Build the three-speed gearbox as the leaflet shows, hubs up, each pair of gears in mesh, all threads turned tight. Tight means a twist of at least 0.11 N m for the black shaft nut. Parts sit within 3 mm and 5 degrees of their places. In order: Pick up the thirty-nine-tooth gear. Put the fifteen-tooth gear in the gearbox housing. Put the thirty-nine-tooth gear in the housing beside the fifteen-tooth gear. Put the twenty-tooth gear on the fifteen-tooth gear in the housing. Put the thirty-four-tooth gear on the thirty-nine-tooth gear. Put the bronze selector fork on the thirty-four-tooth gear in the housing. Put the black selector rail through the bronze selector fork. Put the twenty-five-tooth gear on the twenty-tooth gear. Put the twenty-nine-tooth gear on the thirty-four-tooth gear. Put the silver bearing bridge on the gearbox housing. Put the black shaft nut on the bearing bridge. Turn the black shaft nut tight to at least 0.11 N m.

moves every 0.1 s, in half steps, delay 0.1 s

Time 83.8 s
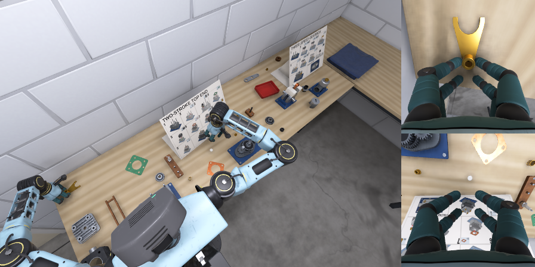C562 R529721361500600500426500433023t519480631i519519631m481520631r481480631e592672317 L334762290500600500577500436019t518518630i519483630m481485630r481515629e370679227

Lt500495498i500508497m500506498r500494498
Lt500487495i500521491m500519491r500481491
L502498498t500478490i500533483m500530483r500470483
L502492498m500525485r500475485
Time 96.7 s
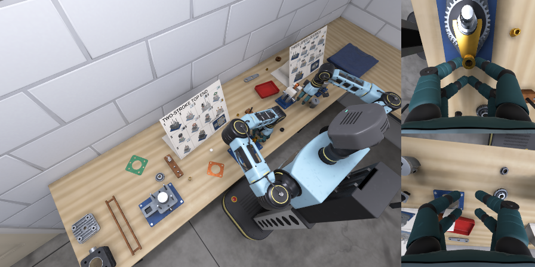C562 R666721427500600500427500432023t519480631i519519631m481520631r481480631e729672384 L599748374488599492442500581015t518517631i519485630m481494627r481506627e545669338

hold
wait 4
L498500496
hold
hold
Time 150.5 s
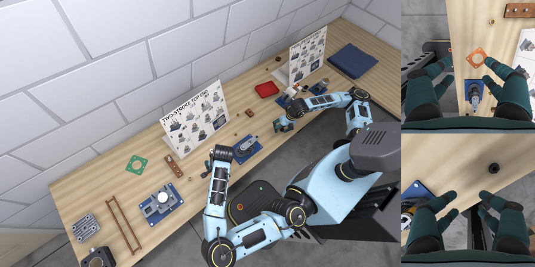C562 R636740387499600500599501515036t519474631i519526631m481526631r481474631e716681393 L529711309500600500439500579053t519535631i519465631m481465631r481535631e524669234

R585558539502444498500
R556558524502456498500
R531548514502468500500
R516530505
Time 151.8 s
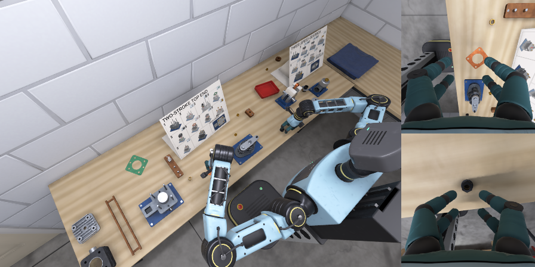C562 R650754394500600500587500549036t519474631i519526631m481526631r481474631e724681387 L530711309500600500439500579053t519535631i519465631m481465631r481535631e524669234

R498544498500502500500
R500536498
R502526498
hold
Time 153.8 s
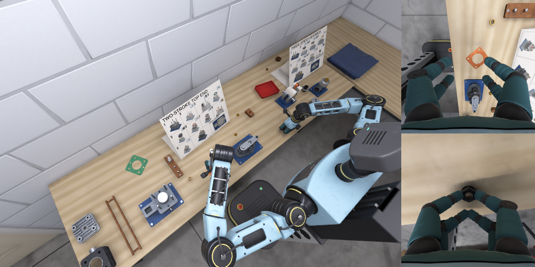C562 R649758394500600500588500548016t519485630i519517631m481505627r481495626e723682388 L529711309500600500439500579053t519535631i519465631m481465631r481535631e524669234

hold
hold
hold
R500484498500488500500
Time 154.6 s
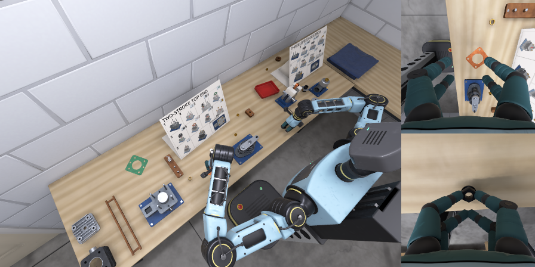C562 R648749393500600501578500563016t519485630i519517631m481505627r481495626e723680388 L530711309500600500439500579053t519535631i519465631m481465631r481535631e524669234

R432436468500422500500e439500542
R413446459502414500500e417506551
R401458454502410500500e395516553
R395468451502408500500e383518550
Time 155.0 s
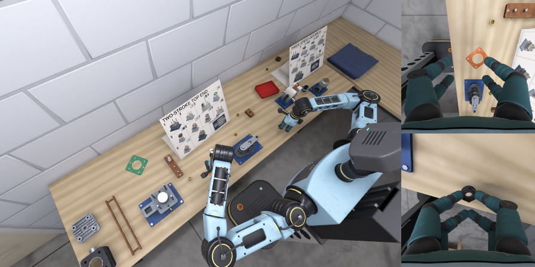C562 R635740388500600501542499591016t519485630i519517631m481505627r481495626e711681395 L529711309500600500439500579053t519535631i519465631m481465631r481535631e524669234

R393474451502408500500e374516542
R392476449502408502500e374512532
R392476449502410502500e375504524
R392476449502410502500
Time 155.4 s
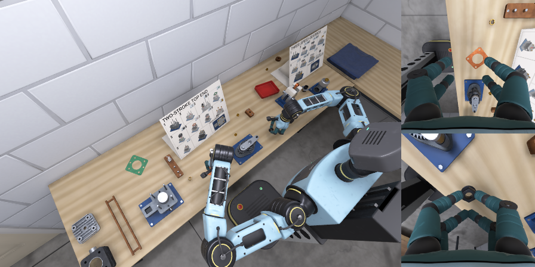C562 R617736380499600502492498600016t519485630i519517631m481505627r481495626e691683402 L529711309500600500439500579053t519535631i519465631m481465631r481535631e524669234

R392478447502410500500
R394478449502410500500
R397482451502412500500
R407486456502420502500
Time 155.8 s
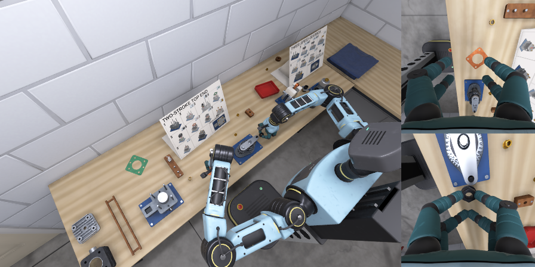C562 R600733372499600503446497584015t519485630i519517631m481505627r481495626e671682402 L529711309500600500439500579053t519535631i519465631m481465631r481535631e524669234

R419494461502432502500
R440504472502446502500
R459510481502460502500
R479510489502476502500
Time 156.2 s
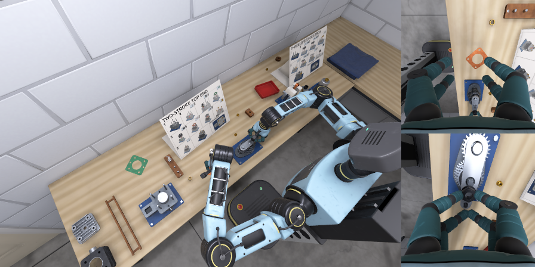C562 R589733367498600503421497561015t519486630i519517631m481505627r481495626e658682399 L529711309500600500439500579053t519535631i519465631m481465631r481535631e524669234

R492506495
R500502498500496502500
hold
Rt500517493i500468482
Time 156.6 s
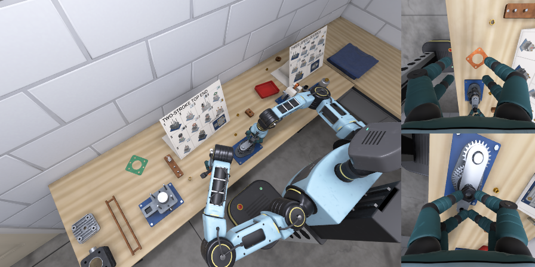C562 R587734367497600504418496557015t519485630i519517631m481505627r481495626e657682399 L529711309500600500439500580053t519535631i519465631m481465631r481535631e524669234

hold
hold
hold
hold
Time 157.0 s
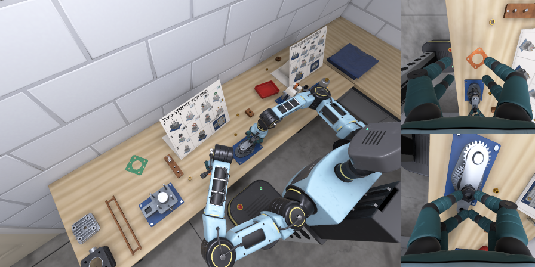C562 R587734367497600503418496557016t519485630i519517630m481505627r481495626e657682399 L529711309500600500439500579053t519535631i519465631m481465631r481535631e524669234

R504500502
hold
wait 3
R500502498498500498500
R500508498496500496500
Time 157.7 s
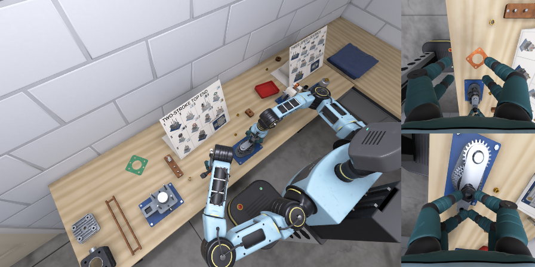C562 R587734367497600503418496557016t519485630i519517630m481505627r481495626e657682399 L529711309500600500439500579053t519535631i519465631m481465631r481535631e524669234

R500512498
R500512500
R502510500
R502510500
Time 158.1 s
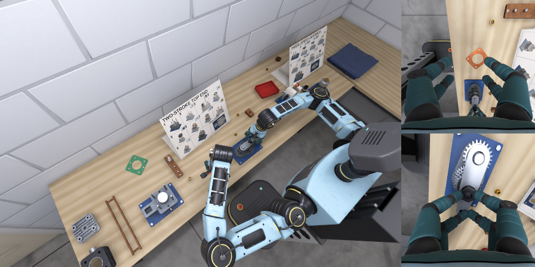C562 R587736367499600502418498557016t519485630i519517630m481505627r481495626e657683398 L529711309500600500439500579053t519535631i519465631m481465631r481535631e524669234

hold
R504504500500504500500
R506502496500524500500
R510502493500550500500
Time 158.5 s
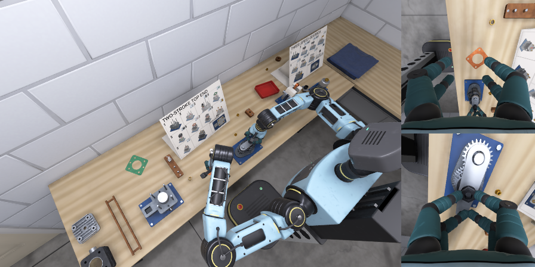C562 R587737367499600502420498560015t519485630i519517630m481505627r481495626e657684398 L529711309500600500439500579053t519535631i519465631m481465631r481535631e524669234

R511502487500588500500
R513502483500620500500
R511500477500642500500
R508500475500652500500
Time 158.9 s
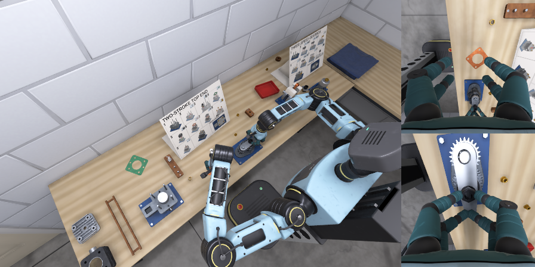C562 R588737365500600502464498593015t519485630i519517630m481505627r481495626e657685398 L529711309500600500439500579053t519535631i519465631m481465631r481535631e524669234

R502500474500654500500
R498500474500656500500
R492500476500656500500
R489500479500656500500
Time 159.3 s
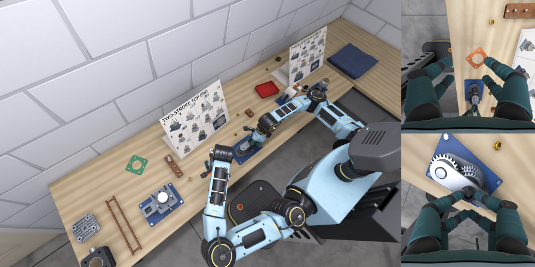C562 R588737361501600501547498588016t519485630i519517630m481505627r481495626e654688397 L529711309500600500439500579053t519535631i519465631m481465631r481535631e524669234

R485500481500656500500
R481500485500656500500
R479500491500656502500
R478500495500656502500
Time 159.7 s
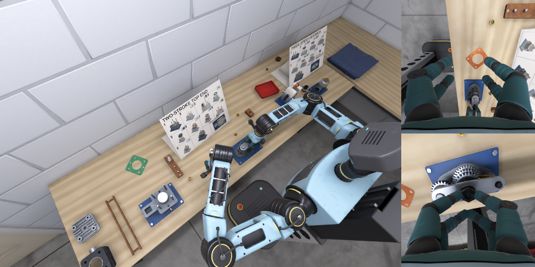C562 R585737359502600500597498522016t519485630i519517630m481505627r481495626e651690394 L529711309500600500439500579053t519535631i519465631m481465631r481535631e524669234

R478500501500656502500
R478500505500656502500
R483500511500656500500
R485500515500656500500e496502496
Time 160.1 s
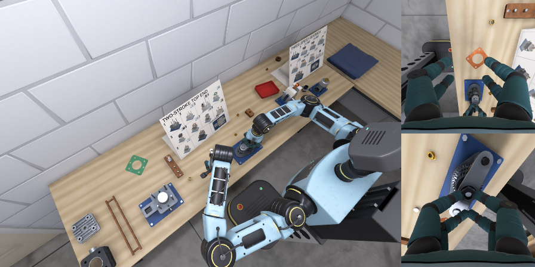C562 R581737359501600499581499441016t519485631i519516630m481505627r481495626e649693393 L529711309500600500439500579053t519535631i519465631m481465631r481535631e524669234

R489500519500656502500
R493498520500656502500
R499498522500656502500
R504498524500652502500
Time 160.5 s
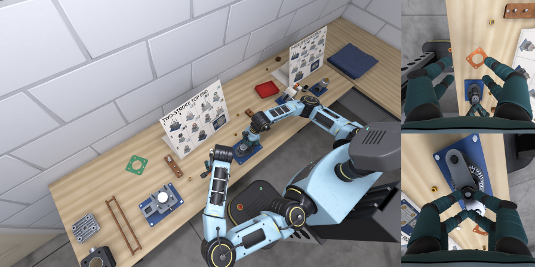C562 R580737363499600499508499400016t519484631i519516630m481505627r481495626e650694393 L529711309500600500439500579053t519535631i519465631m481465631r481535631e524669234

R507498520500632500500
R507498516500606500500
R507498510500568500500
hold
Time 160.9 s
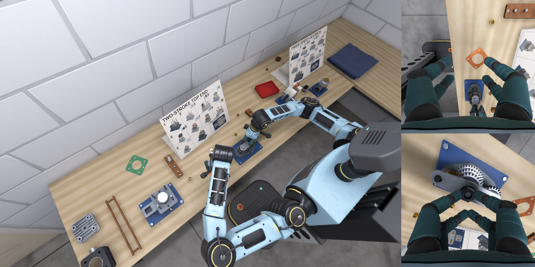C562 R580737365499600499448499415016t519484631i519516630m481505627r481495626e651696393 L529711309500600500439500579053t519535631i519465631m481465631r481535631e524669234

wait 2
Ri500471483
hold
Rt500514494i500477488m500487493r500513493
Rt500505498i500492497m500496498r500504498
Rt500499500i500501500m500501500r500499500
Rt500497500i500503500m500503500r500497500
Rt500495500i500505500m500505500r500495500
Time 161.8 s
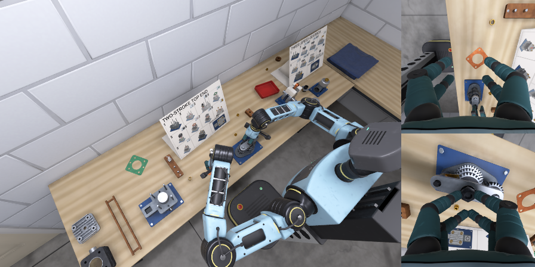C562 R580737366499600500443499418019t519483631i519518631m481507627r481493627e651696393 L529711309500600500439500579053t519535631i519465631m481465631r481535631e524669234

hold
Rt500498500i500502500m500506501r500494501
Rt500499500m500508502r500492502
Rm500509503r500492503
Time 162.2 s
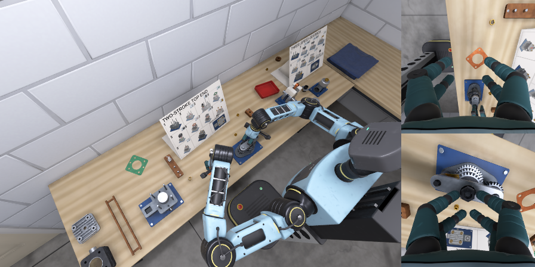C562 R580737366499600499443499418027t519478631i519521631m481512627r481488627e651696393 L529711309500600500439500579053t519535631i519465631m481465631r481535631e524669234

Rm500508503r500492503
R502498500500496500500i500501500
R502496496500476500500m500504501
R499494492500448500500m500502501r500498501
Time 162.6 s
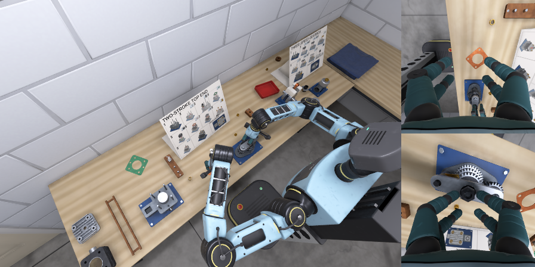C562 R580737366499600499444499417027t519478631i519522631m481520630r481480630e651696393 L529711309500600500439500579053t519535631i519465631m481465631r481535631e524669234

R497494484500410500500
R499494480500378500500
R500496476498358500500
R504496476498348500500
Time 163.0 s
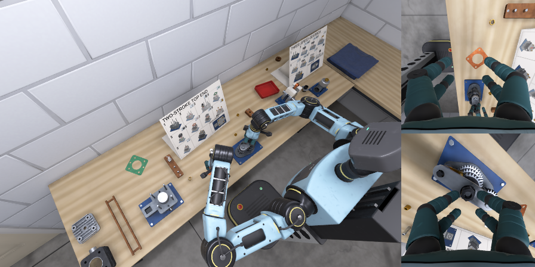C562 R580736363499600499490499401028t519478631i519522631m481522631r481478631e650694393 L529711309500600500439500579053t519535631i519465631m481465631r481535631e524669234

R511498477498344500500
R517498479500342500500
R521498481500342500500
R523498484500342500500
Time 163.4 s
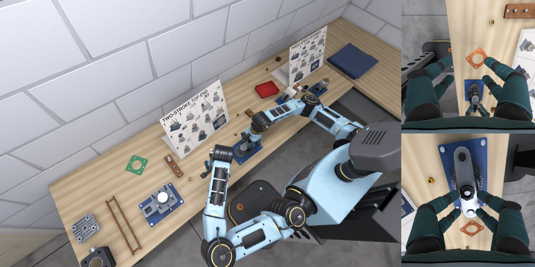C562 R581736360501600498568498427028t519478631i519522631m481522631r481478631e649690394 L529711309500600500439500579053t519535631i519465631m481465631r481535631e524669234

R525498490498342498500
R528498496498342498500
R528498502498342498500
R526498506498342500500
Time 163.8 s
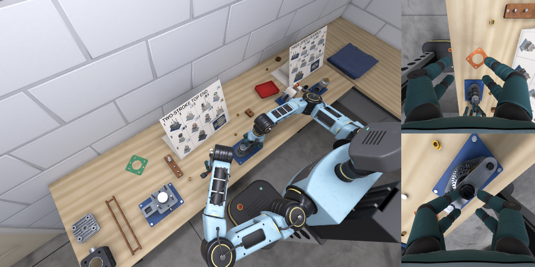C562 R585736358503600499600497506028t519478631i519522631m481522631r481478631e651688395 L529711309500600500439500579053t519535631i519465631m481465631r481535631e524669234

R525498512498342500500
R523498515498342500500
R517498521498342500500
R514498523498340500500
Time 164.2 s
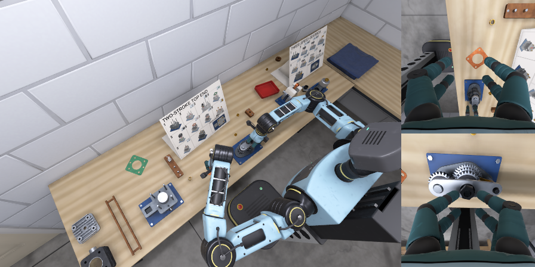C562 R588736360503600501560498580028t519478631i519522631m481522631r481478631e654685397 L529711309500600500439500579053t519535631i519465631m481465631r481535631e524669234

R508498524498340500500
R502498524498342500500
R496498524498342500500
R491498523498342500500
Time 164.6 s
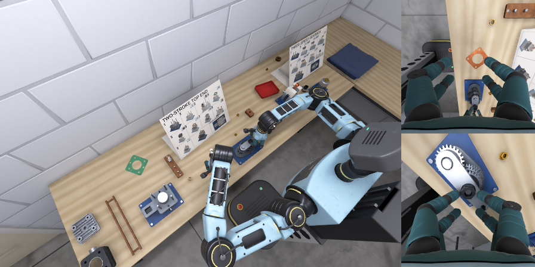C562 R589735364502600501477499597028t519478631i519522631m481522631r481478631e656683398 L529711309500600500439500579053t519535631i519465631m481465631r481535631e524669234

R487500519498342500500
R485502515498346500500
R485504511498366500500
R486504507498392502500t500505500i500496500m500495500r500505500
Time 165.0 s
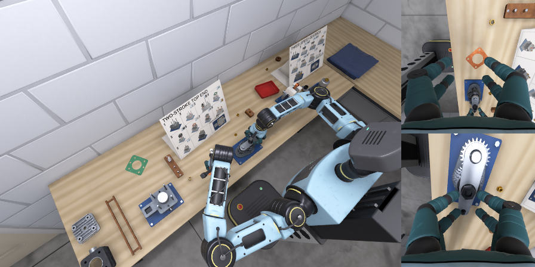C562 R586736367501600501411500546028t519478631i519522631m481522631r481478631e656681398 L529711309500600500439500579053t519535631i519465631m481465631r481535631e524669234

R492504503498430502500
Rm500495500r500505500
R500500500500486500500t500505500i500496500m500495500r500505500
Rt500502500i500501500m500499500r500501500
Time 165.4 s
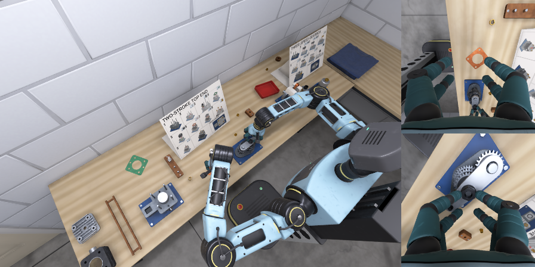C562 R585736368500600500400500510020t519483631i519519631m481517631r481483631e655681398 L529711309500600500439500579053t519535631i519465631m481465631r481535631e524669234

Rt500507498i500489497m500489496r500511496
Rt500514494i500478491m500479490r500521490
Rt500516492i500474488m500476488r500523488
Rt500514493i500478490m500486492r500514492
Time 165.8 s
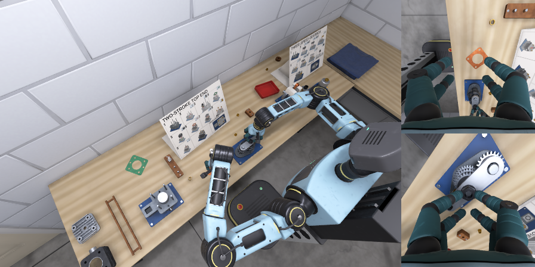C562 R585736368500600500400500509016t519484631i519517631m481506627r481494627e655681398 L529711309500600500439500579053t519535631i519465631m481465631r481535631e524669234

Rt500514494i500479491m500489495r500511495
Rt500513495i500480492m500490495r500510496
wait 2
R506498500500522500500
R512498497500550500500t500513496i500481493m500491496r500509496
R516500495500586500500
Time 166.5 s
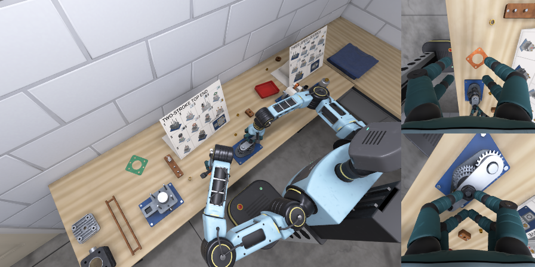C562 R585736368500600500402500518016t519484630i519517631m481506627r481494628e655681398 L529711309500600500439500579053t519535631i519465631m481465631r481535631e524669234

R520500493500616502500t500512496i500482493r500508496
R521500487500636502500t500511496i500483494m500492497r500507497
R519500483500646500500t500510496i500485494m500494497r500505497
R517500481500650500500t500509497i500486495m500495498r500504498
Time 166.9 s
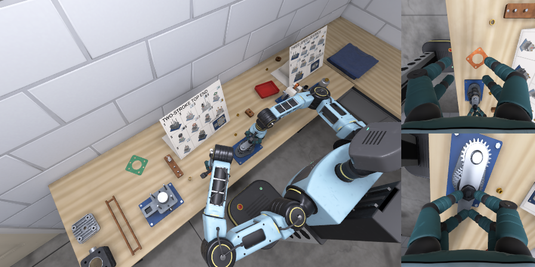C562 R588736366500600500435500576017t519485631i519517631m481506628r481494628e657683399 L529711309500600500439500579053t519535631i519465631m481465631r481535631e524669234

R513500479500650500500t500508497i500487495m500496498r500503498
R507500478500650500500i500488496m500497499r500503499
R502500476500650502500r500503499
R499500478500650502500
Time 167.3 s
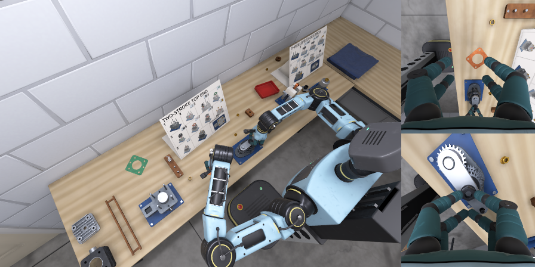C562 R589736362500600500512500599017t519484631i519517631m481506628r481493628e656685398 L529711309500600500439500579053t519535631i519465631m481465631r481535631e524669234

R495500478500650502500m500497499r500503499
R489500481500650500500t500508498i500489496
R487500485500650500500
R483500489500652500500
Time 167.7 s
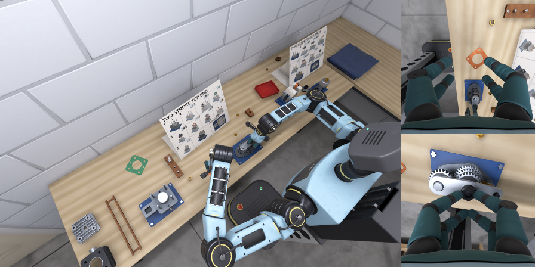C562 R587737359500600501581499559017t519484631i519517631m481506628r481493628e653687396 L529711309500600500439500579053t519535631i519465631m481465631r481535631e524669234

R482500493500652502500t500508497m500498499r500502499
R480500497500652502500t500508497i500491497m500499499r500501499e481524485
R480500501500650502500t500507497i500492497
R482500507500650502500t500507498r500501500
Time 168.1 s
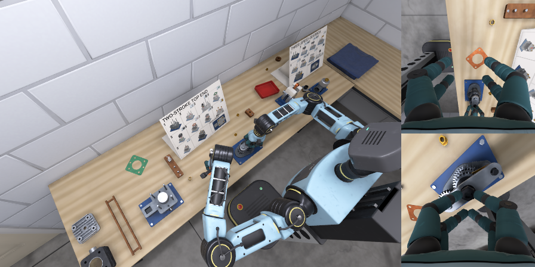C562 R583737359500600500598500480017t519484631i519517631m481507628r481493628e650690394 L529711309500600500439500579053t519535631i519465631m481465631r481535631e524669234

R485500511500650500500i500490496m500498499r500502499
R487500515500650500500t500510497i500488496m500496498r500504498
R489500519500650500500m500495498r500505498
R493500520500650502500m500496498e500500500
